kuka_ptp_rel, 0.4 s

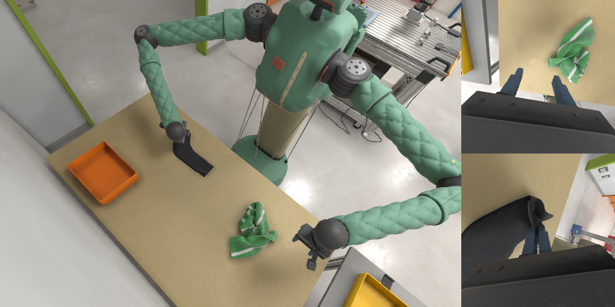R joints 72 49 -98 114 88 -106 121, 556 -268 863, -46 -34 -82, -66 -49 57, 5. L joints 79 76 -81 111 -93 89 -144, 673 506 1054, 0 -1 -100, 2 -100 1, 60. Torso joints 750. Base. Camera 1015 335 1924, -44 -27 -86, -66 74 10

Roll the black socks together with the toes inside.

R: PTP_REL {A1 5.72, A2 -6.15, A3 -10.67, A4 -6.82, A5 5.18, A6 2.95, A7 -1.24}
R: GRIP(20.3)
L: PTP_REL {A1 0.80, A2 1.32, A3 0.57, A4 -2.22, A5 0.68, A6 1.09, A7 -3.68}
